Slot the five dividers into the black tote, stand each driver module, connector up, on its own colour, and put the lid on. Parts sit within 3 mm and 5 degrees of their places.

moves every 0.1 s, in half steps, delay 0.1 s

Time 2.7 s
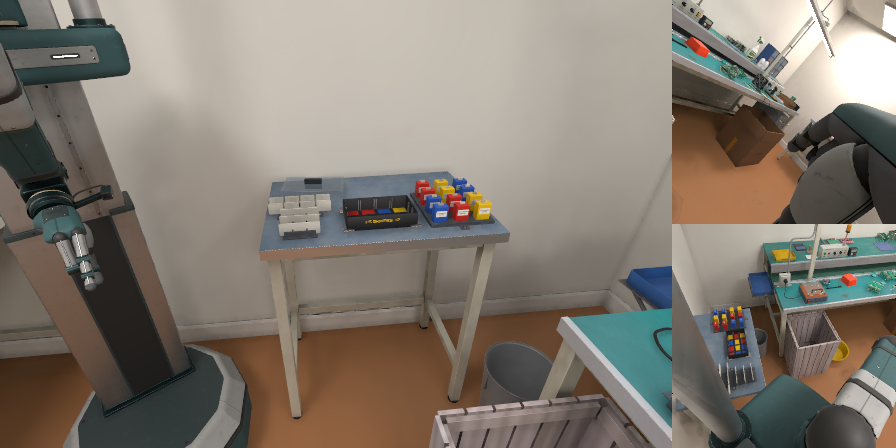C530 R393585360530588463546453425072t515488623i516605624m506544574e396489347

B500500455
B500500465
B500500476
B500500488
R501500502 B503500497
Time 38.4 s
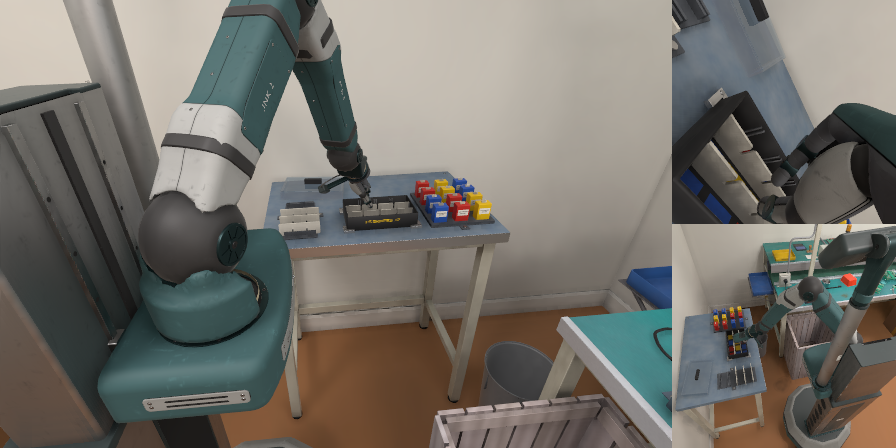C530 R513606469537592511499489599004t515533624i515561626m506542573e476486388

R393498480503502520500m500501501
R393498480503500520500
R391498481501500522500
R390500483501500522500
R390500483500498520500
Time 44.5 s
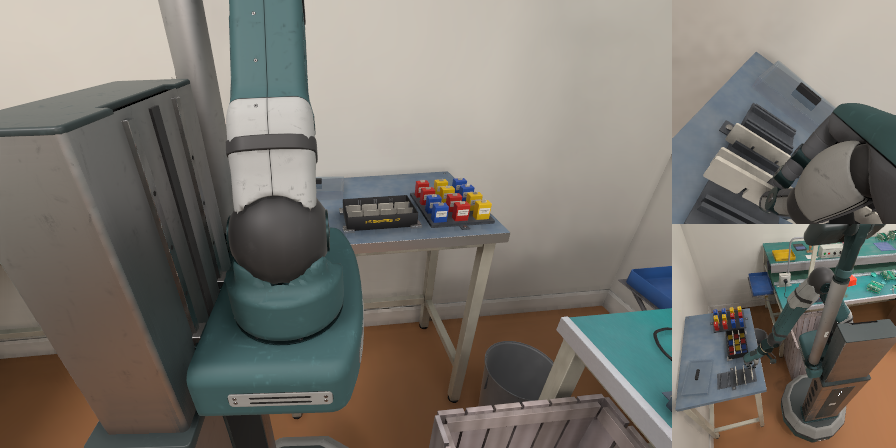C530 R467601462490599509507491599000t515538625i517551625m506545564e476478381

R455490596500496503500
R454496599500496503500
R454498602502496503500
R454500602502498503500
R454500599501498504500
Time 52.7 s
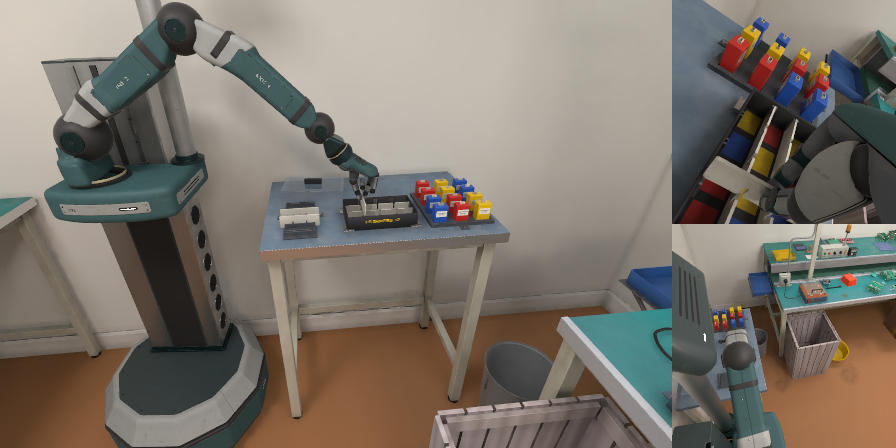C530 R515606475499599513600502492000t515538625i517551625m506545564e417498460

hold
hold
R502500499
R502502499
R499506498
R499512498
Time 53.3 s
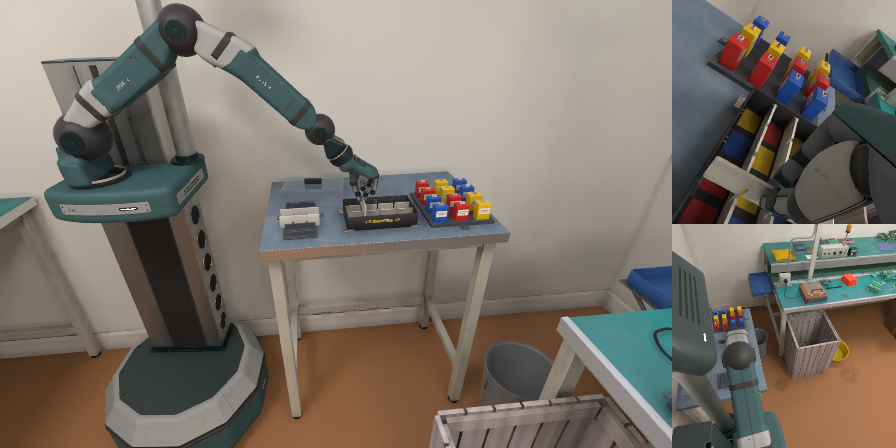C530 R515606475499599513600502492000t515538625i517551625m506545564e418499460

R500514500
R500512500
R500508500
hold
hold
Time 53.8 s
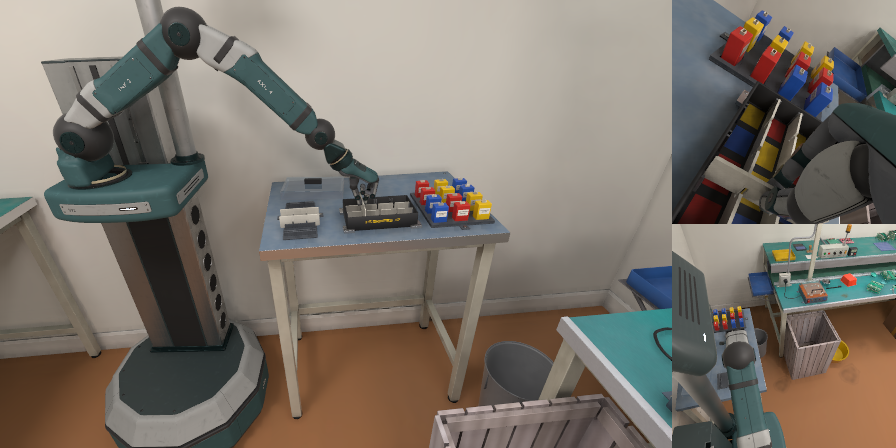C530 R515609475499599513600502492000t515537625i517551625m506545564e419500460

hold
R500510500
R498522501
R498526501
R500522500
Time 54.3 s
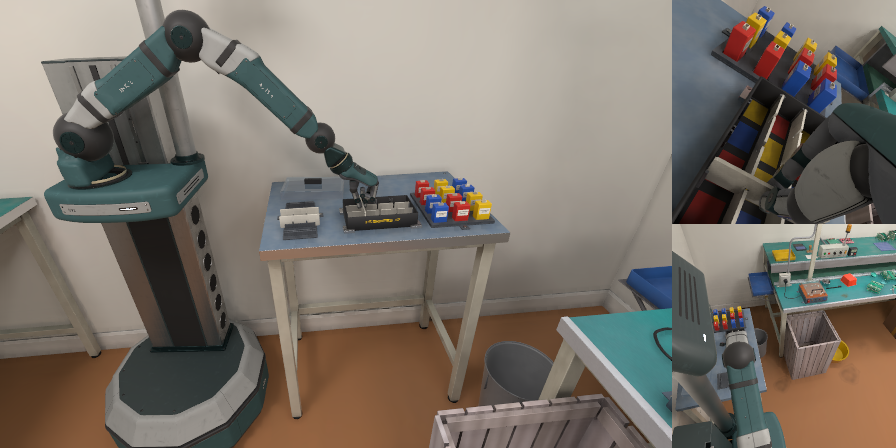C530 R515613475499599513600502492000t515537625i517551625m506545564e420502460

R500518500
R500512500
hold
hold
Rt501508498i500497499
Rt500503500i500499500
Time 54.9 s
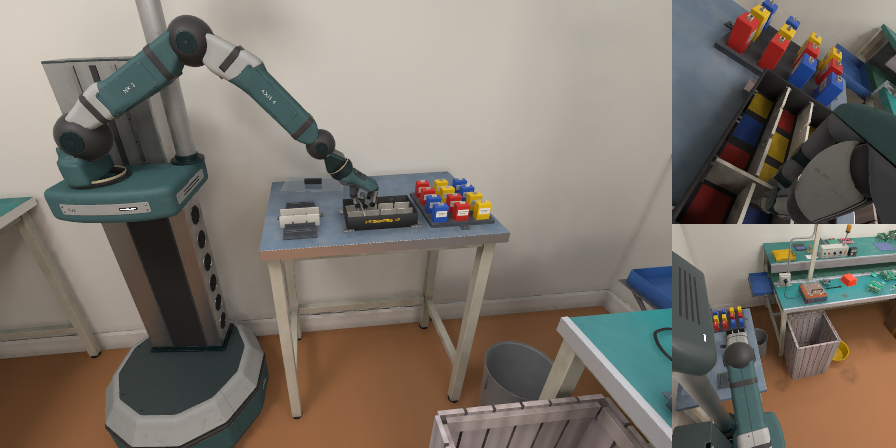C530 R515615475499599513600502492000t515537625i517551625m506545564e421504460

Rt500499500i500501500
Rt500497500i500503501
Rt500495500i499504501
Rt500491499i498511500m500499504
Rt500496499i499507499m500500506
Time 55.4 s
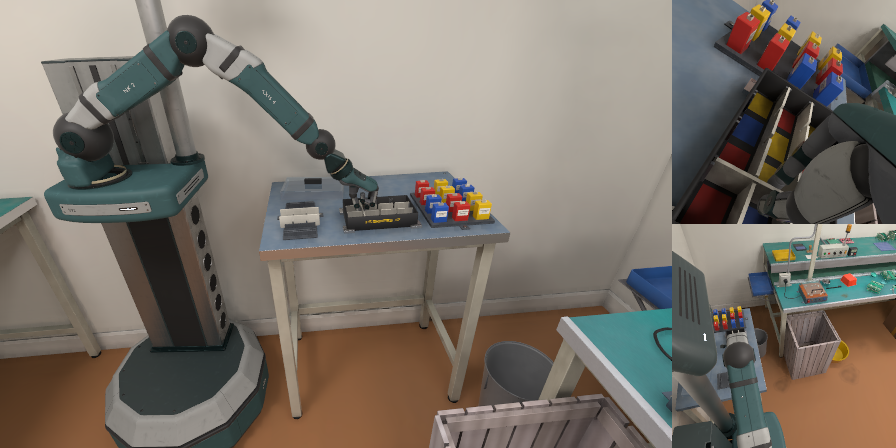C530 R515615475499599513600502492003t515532625i516556627m506544565e421504460

Rt500500499
Rm500501504
Rm500500502
Rt500501500m500500502
R500498500m500500502
R497490500
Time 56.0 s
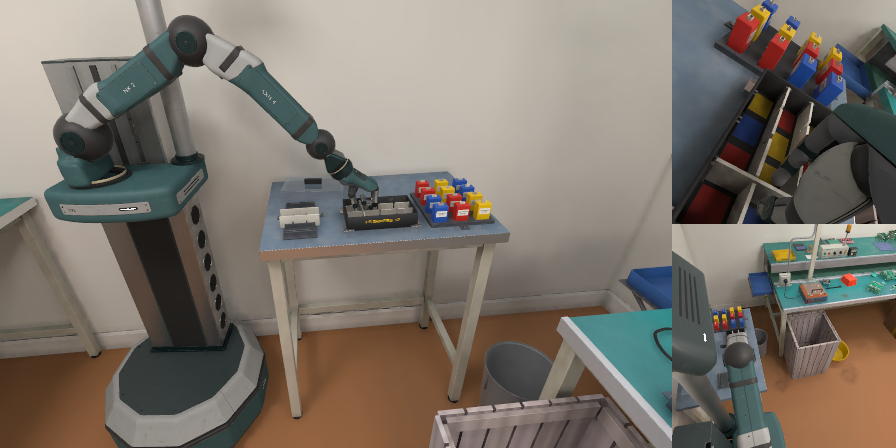C530 R515615475499599513600502492006t515532624i515561625m506545572e421504460

R486462498i500499500m500499501
R468438494500500497500m500499501
R439452488499498496500
R412480483496498495500m500500501
R401498481496498495500
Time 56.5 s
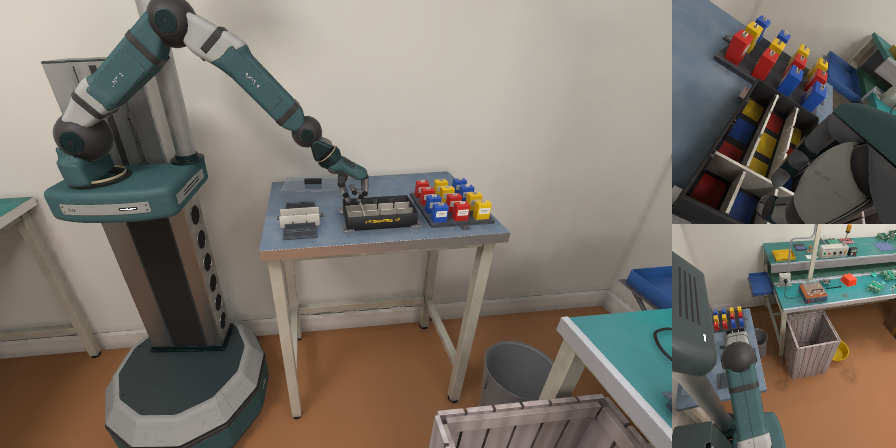C530 R503605472502599512600498493005t515532624i515561625m507544574e411491459

R398500481498498494500
R398498481496498495500
R400498483498498497500
R400500483498498497500
R405500483496498495500
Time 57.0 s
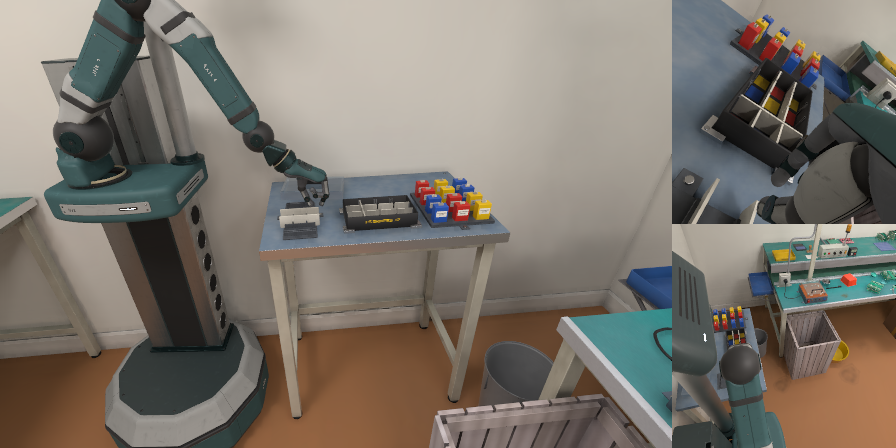C530 R476605467508599510600493494005t515532624i515560625m507544574e398480457

R440500490
hold
R500502500
hold
hold
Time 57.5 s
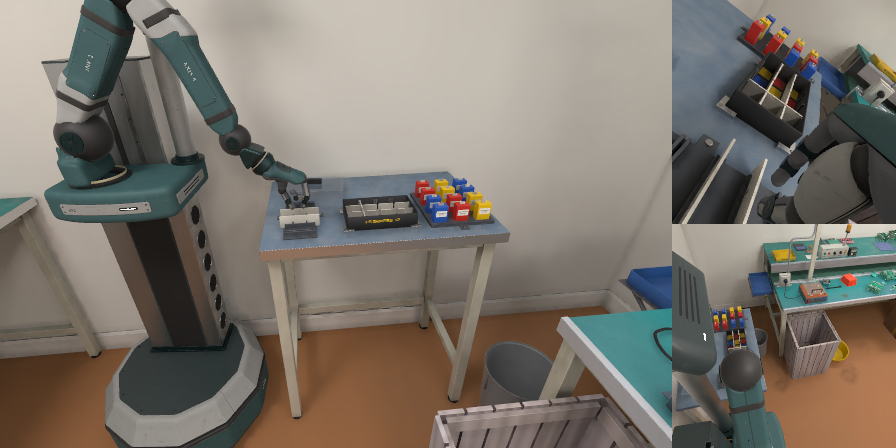C530 R468605466509599509599491495005t515532624i515560625m507544574e394478457

B503500504
B508500510
B514500516
B519500522
B525501529
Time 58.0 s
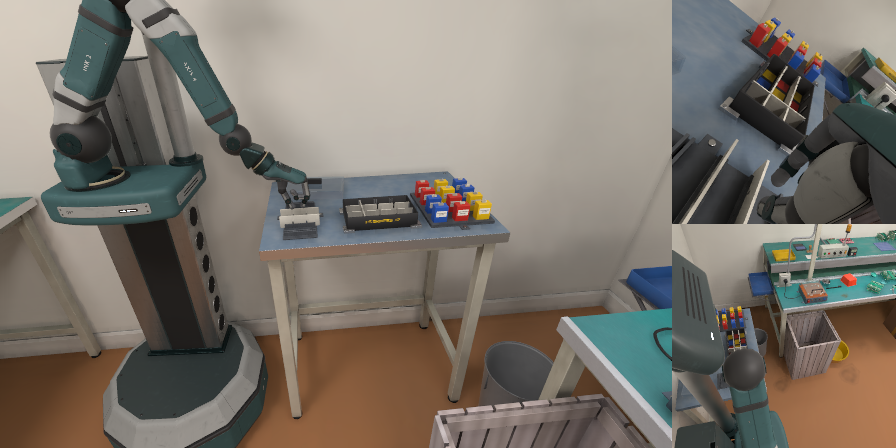C530 R468605466509599509600491500005t515532624i515560625m507544574e395478453

B531501537
B536501541
R500500500 B540502547
B545502555
B549503560
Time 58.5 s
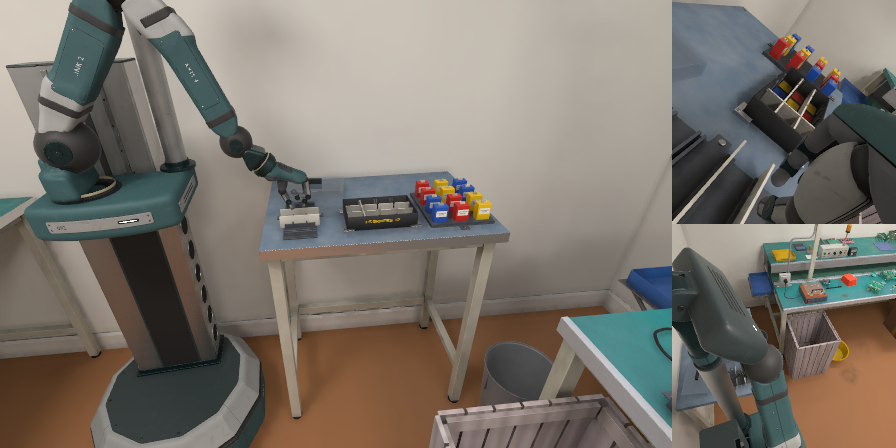C530 R468605467507599511598491516005t515532624i515560625m507544574e398478441

B553503564
B557503568
B560504573
R500500500 B562505578
B565505579
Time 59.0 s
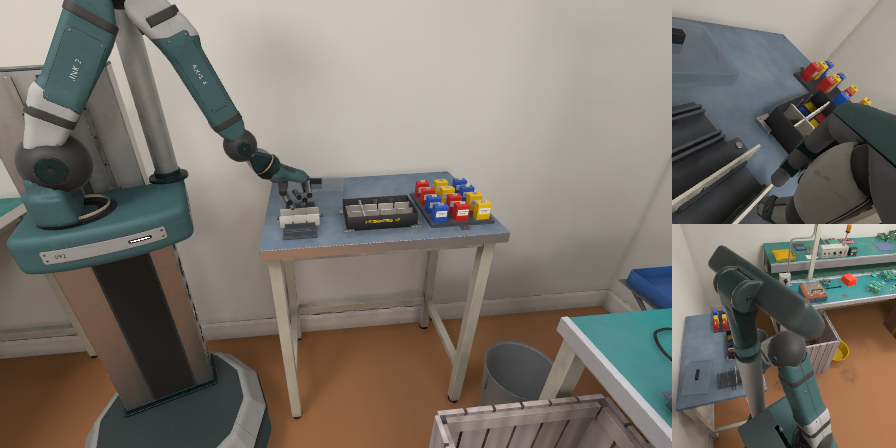C530 R468605467503599512589491545005t515532624i515560625m507544574e407478424

B567505579
B568505582
R498500501 B569506584
B569506585
B570506584
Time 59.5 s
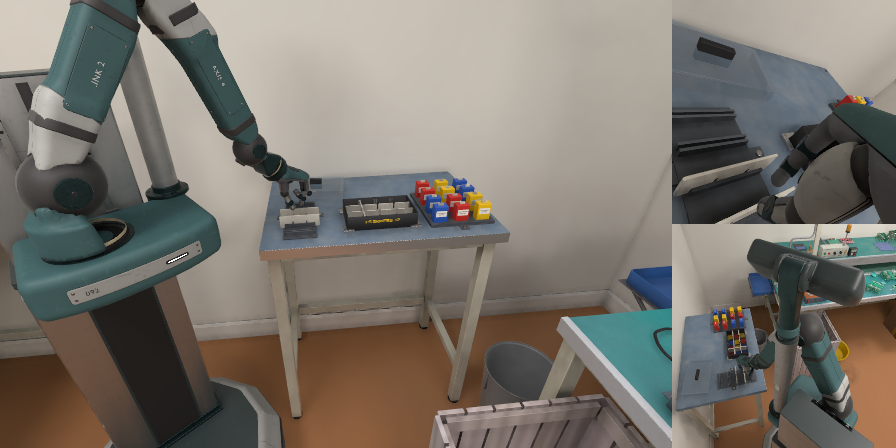C530 R468605467500599513573491568005t515532624i515560625m507544574e423478408

B569506583
B568506582
B566506579
B565505577
B563505574
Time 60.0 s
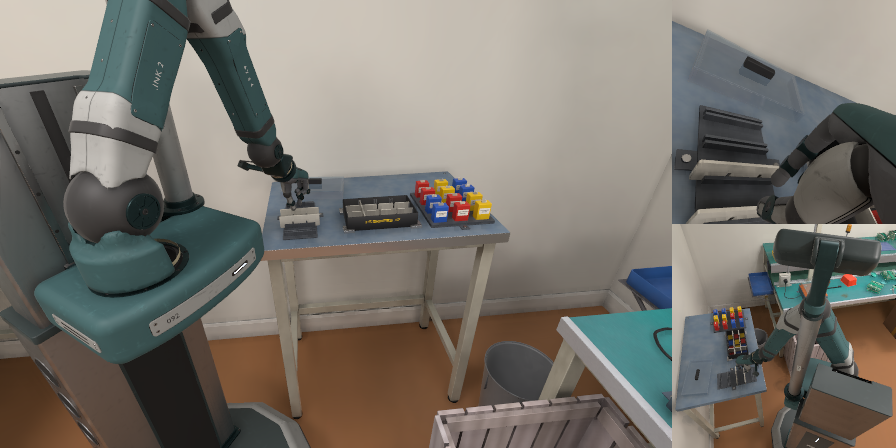C530 R468605468496599512549491587005t515532624i515560625m507544574e444478397

B559505571
B556504567
B553504561
B549503557
R500500500 B544503551
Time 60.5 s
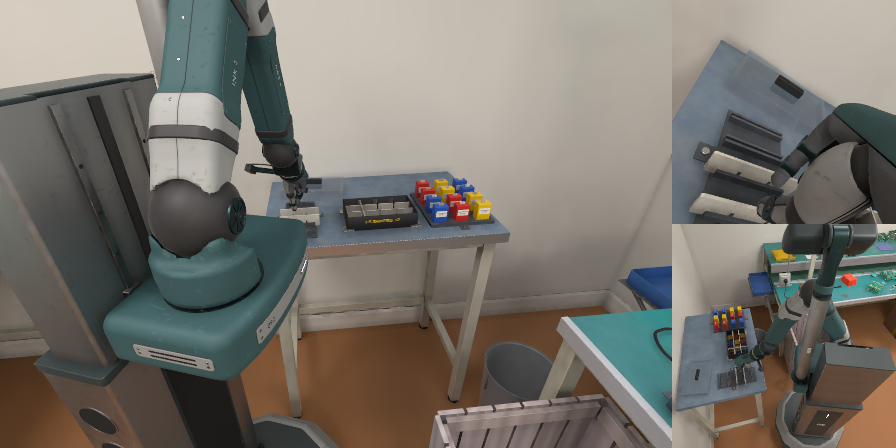C530 R468605468493599510523491597005t515532624i515560625m507544574e462478393

B539503545
B534502538
B529502530
R500500500 B524501524
B519501517
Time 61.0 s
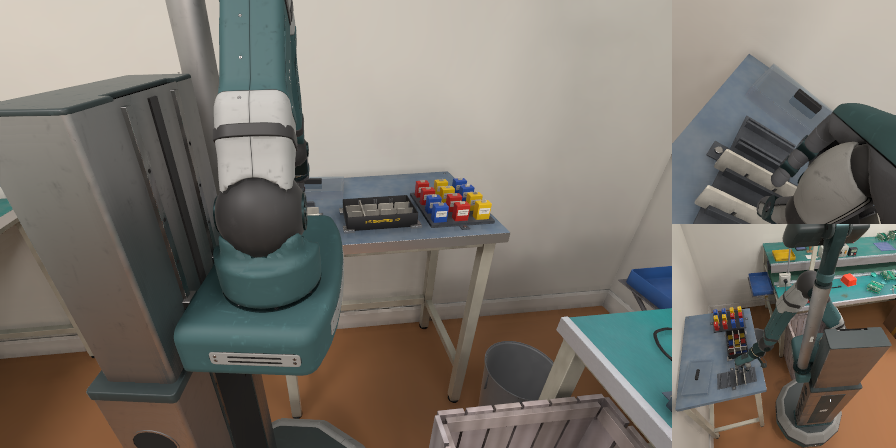C530 R467605468491599509510491599005t515532624i515560625m507544574e473478394

R503498500 B513501512
B508501507
hold
hold
hold
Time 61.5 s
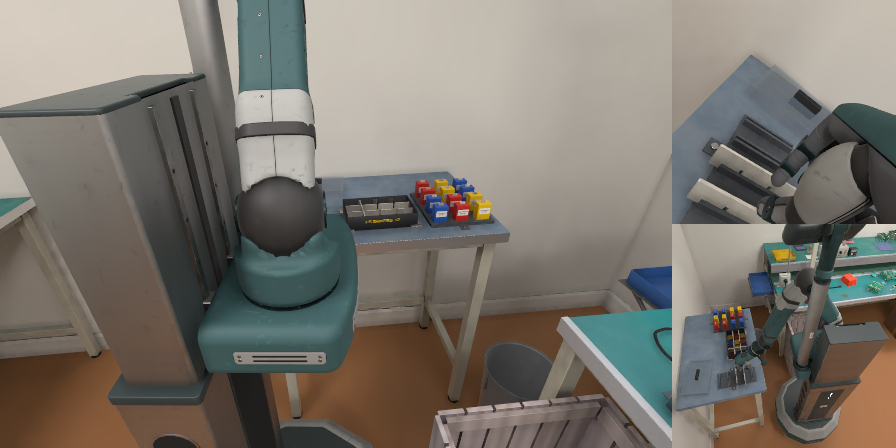C530 R469605468491599509508491599005t515532624i515560625m507544574e476477394

hold
R500500500
hold
hold
hold
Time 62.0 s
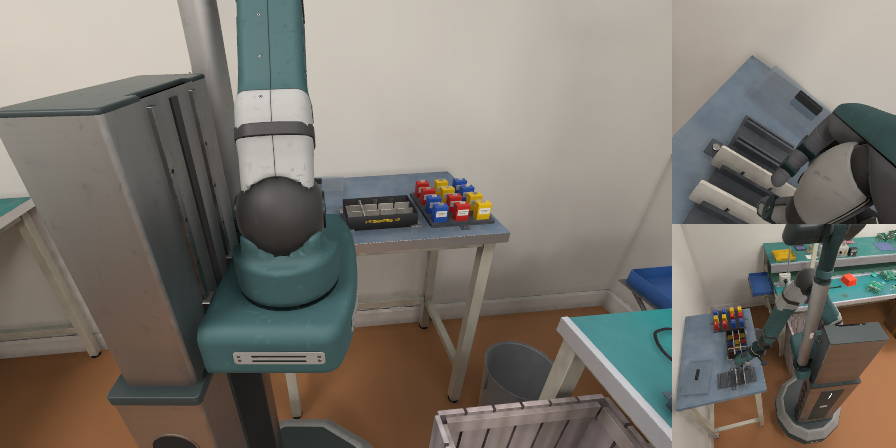C530 R468605468491599509507491599005t515532624i515560625m507544574e476477394

hold
R502526496 B500500500
R504550492500502500500
R505550494
R503534498
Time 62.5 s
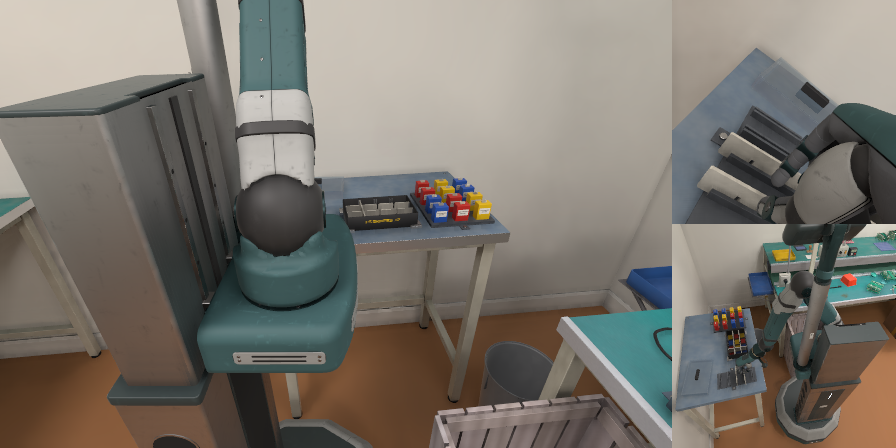C530 R469613467491599509508492599005t515532624i515560625m507544574e476482400

R500518497
hold
hold
Rt500505500i500495500
hold
Ri500494500
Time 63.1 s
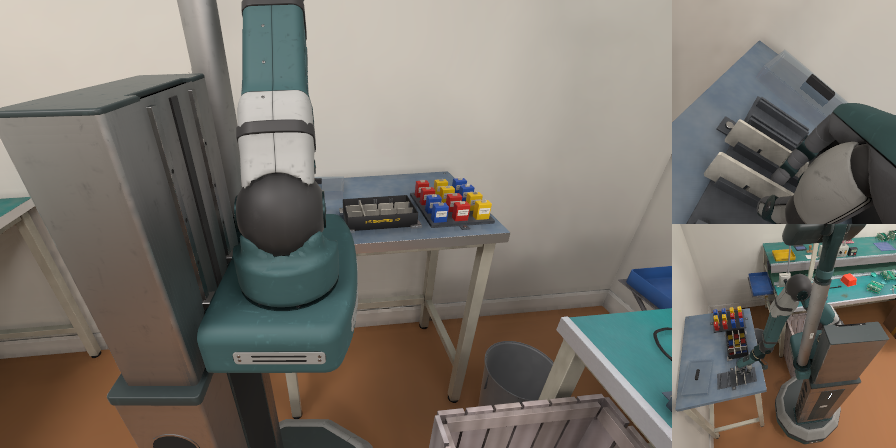C530 R469615467491599509508491599000t515536624i516557626m507544574e476483402

Rt500504500i501494500
Rt500504500
Rt500504500
R500500500t501502499i501495498
Rt501505498i501492497m500500498
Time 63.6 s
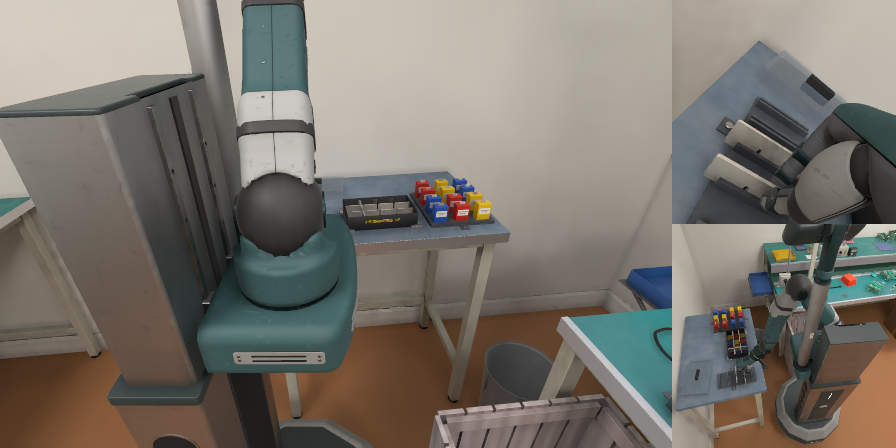C530 R469615467491599509508491599000t515539625i516554626m507544574e476483402

Rt501506497i501492497m500500497
Rt501507498m500500497
Rm500500497
R500494500m500500497
R500488500m500500497
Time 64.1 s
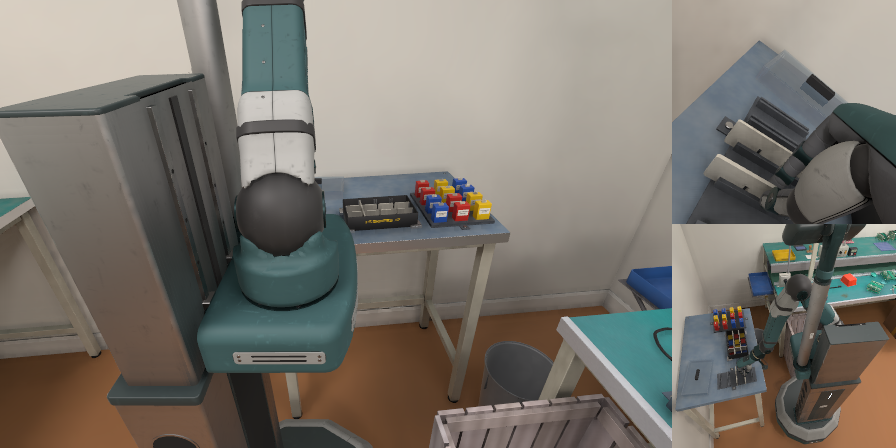C530 R469615467491599509508491599000t515538624i517552626m507544570e476483402

R500486500
R500482500m500500497
R500460500
R499438506
R492440536m500500498
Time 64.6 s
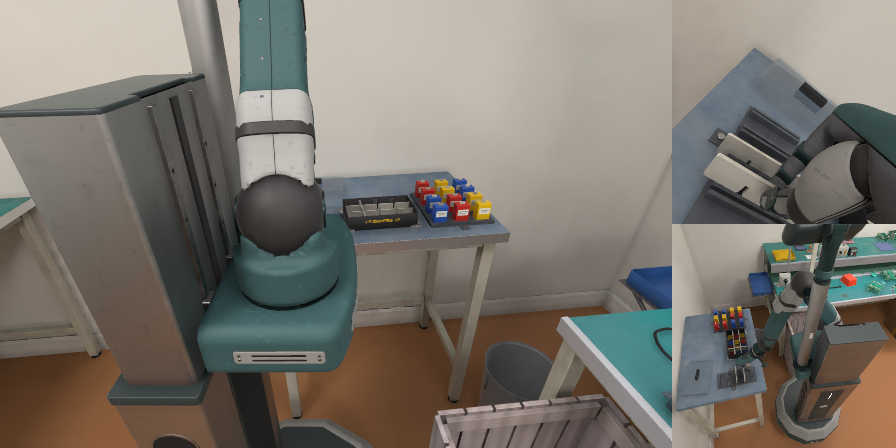C530 R469606468491599509508491599000t515539624i517552626m507544566e476478394

R487458572500500503500
R484478599
R481492609500500503500
R480498610501500504500
R480498610
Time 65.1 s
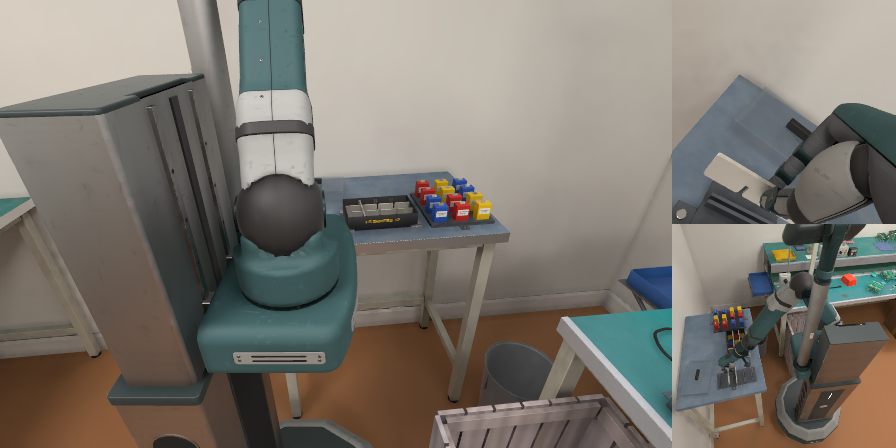C530 R465600492489599509509492599000t515539624i517552626m507544564e475483402

R480498610502502503500
R480498610502502503500
R481500612502502503500
R482500603502502503500
R489500566
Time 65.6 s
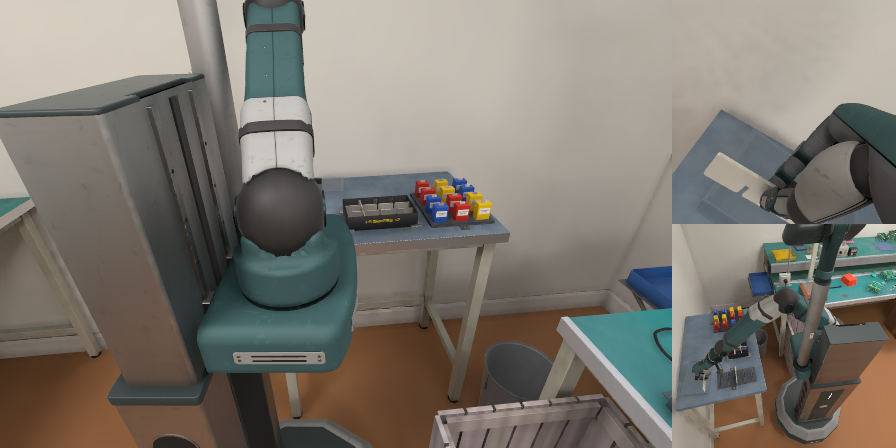C530 R459600522486599509510493599000t515539624i517552626m507544564e473498417

hold
hold
hold
hold
B497500497
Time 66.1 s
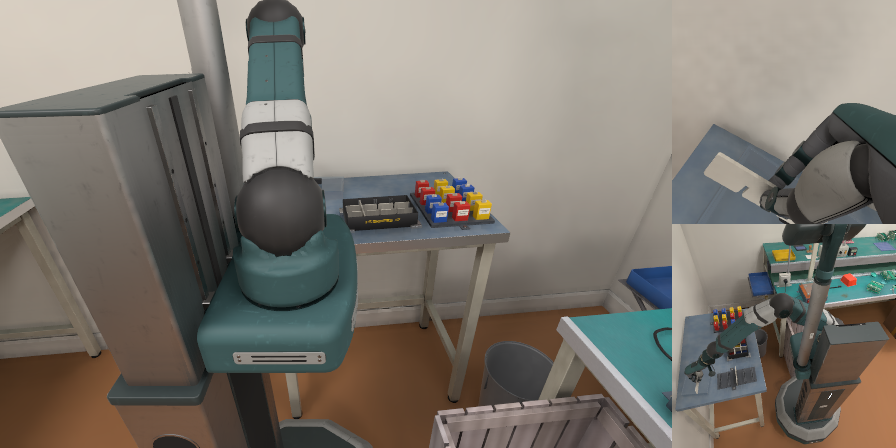C530 R459600524486599510510492599000t515539624i517552626m507544564e472500418

B493500491
B488500484
B483500478
R500500500 B478500473
R500500500 B473501467
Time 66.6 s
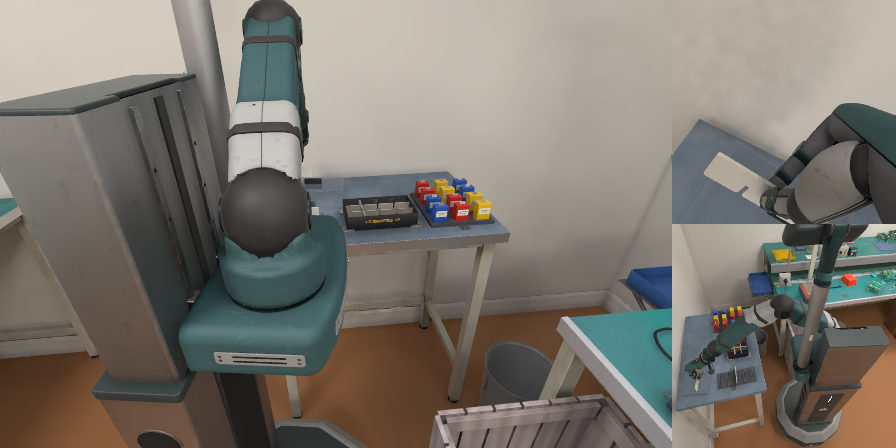C530 R465600525487599511519492598000t515539624i517552626m507544564e470500418

B468501460
B464501455
R500500500 B460502450
B456502443
B453503438
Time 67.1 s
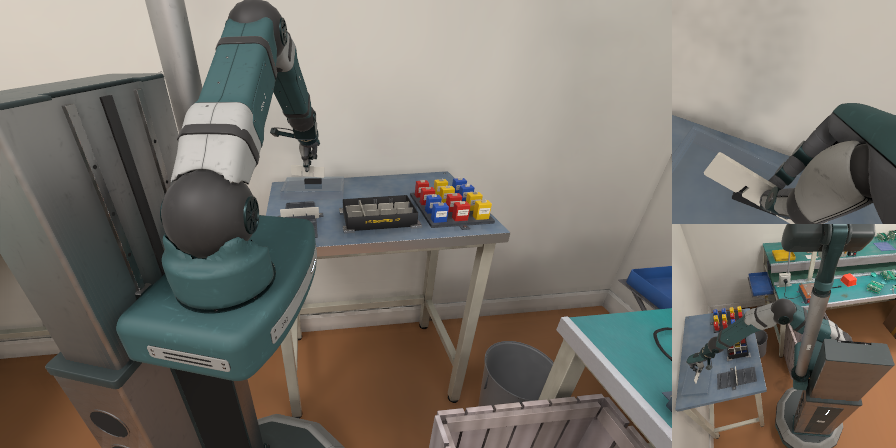C530 R477600524489599513537492593000t515539624i517552626m507544564e462500418

R500500500 B449503433
B446503430
B443504426
B441504421
R502498499 B439505420
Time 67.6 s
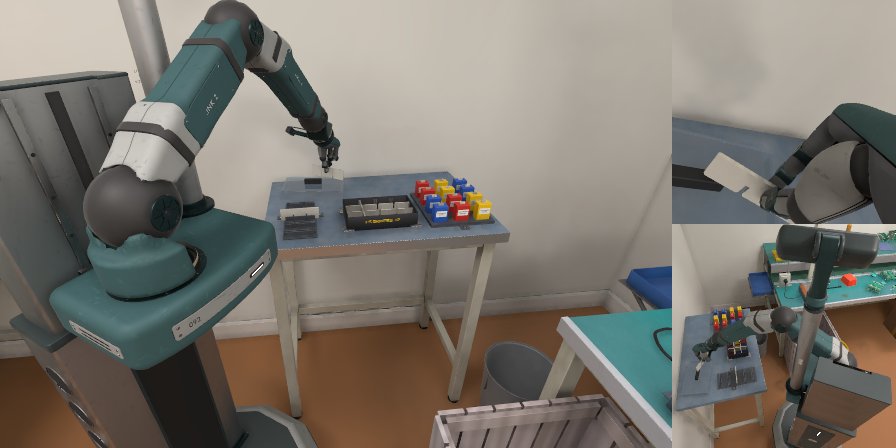C530 R495600519493599516561492579000t515539624i517552626m507544564e452500421

B438505418
R502500499 B436505417
B436505416
B435506415
B435506415
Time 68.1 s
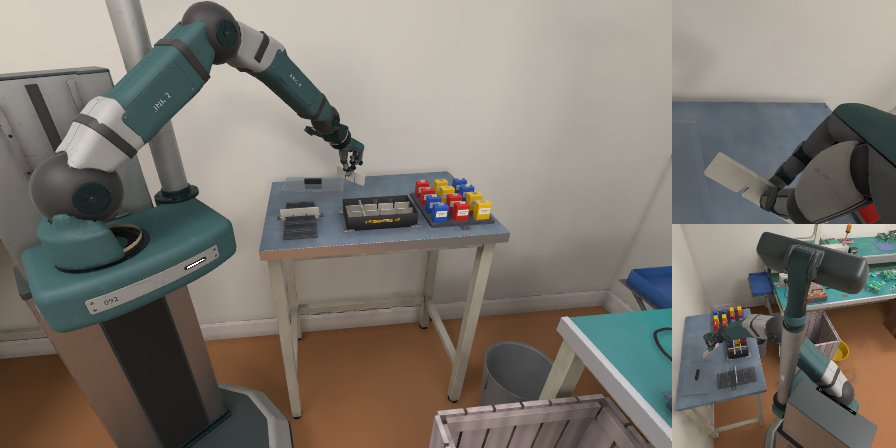C530 R512600507498599517581492558000t515539624i517552626m507544564e441500427

B436506417
B437505418
B438505420
B439505422
B441505424
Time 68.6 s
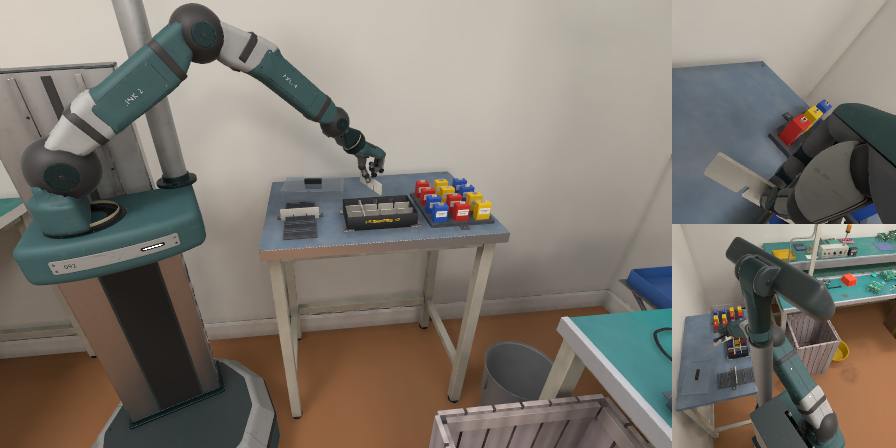C530 R524600491503599517595492530000t515539624i517552626m507544564e432500437

R500500500 B444505428
B447504432
B450504437
B453504442
B456503447
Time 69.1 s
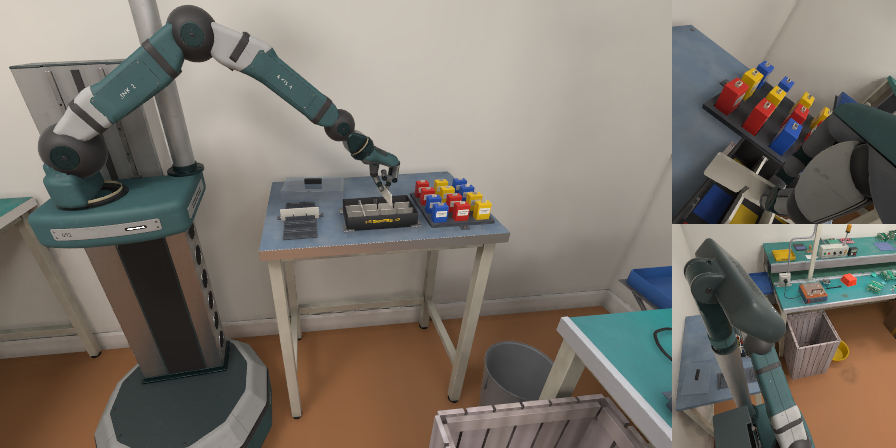C530 R531600474508599515600492504000t515539624i517552626m507544564e428500446

R500500500 B461503454
Rt501507497i501494498 B465502459
R500500500 B470502465
B474501471
B479501478
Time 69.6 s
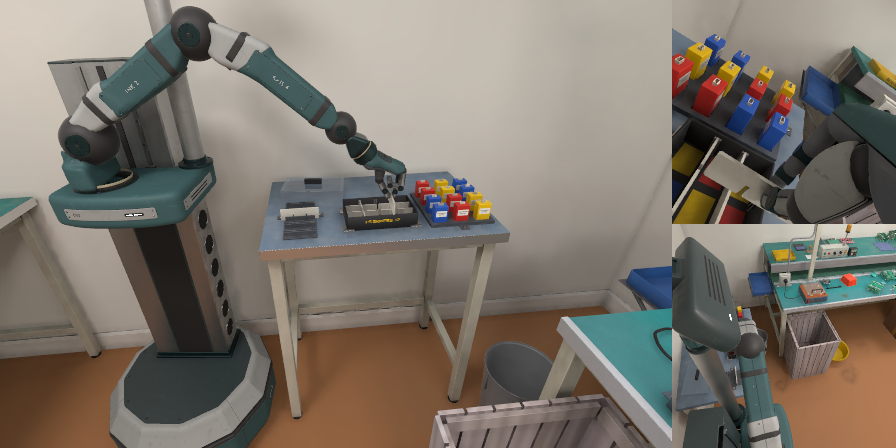C530 R533600464510599514599492487000t515539624i516552626m507544564e426500453

B483501484
R498498501 B489501488
B494501494
hold
hold
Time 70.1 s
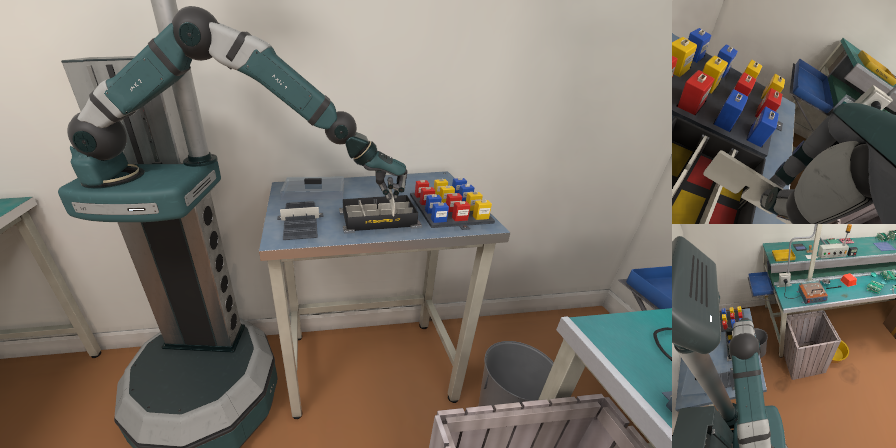C530 R533599463511599514598492484000t515539624i516552626m507544564e426500456

R500500500
hold
hold
hold
hold
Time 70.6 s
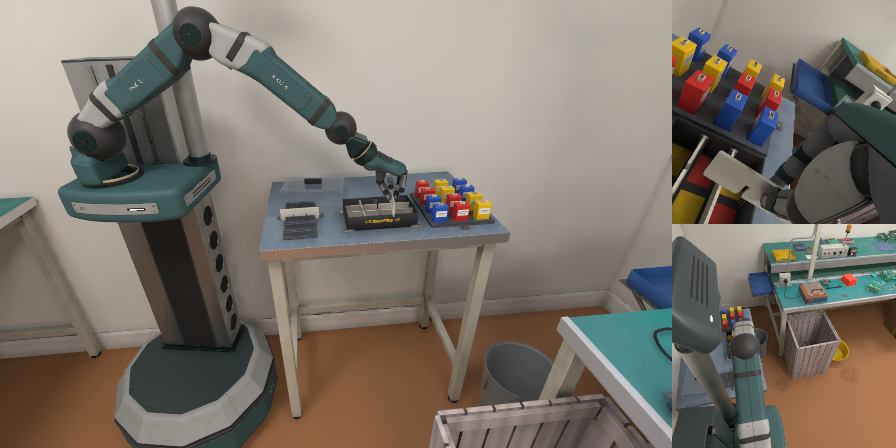C530 R533600462511599514598492483000t515539624i516552626m507544564e426500456

hold
hold
R490504517498496501500 B500500500
R484508535498492504500
R482510543496490505500
